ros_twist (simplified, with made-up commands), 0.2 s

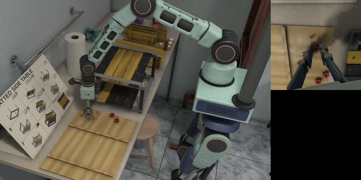R 570 111 33, 0 0 -100, 27 -96 0, 23. Camera 135 1094 1049, 17 -76 -63, -96 -27 7

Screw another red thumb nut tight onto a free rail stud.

twist: {linear: {x: 0.000, y: 0.000, z: 0.056}, angular: {x: 0.00, y: 0.00, z: 0.00}}
gripper: {position: 0.018}
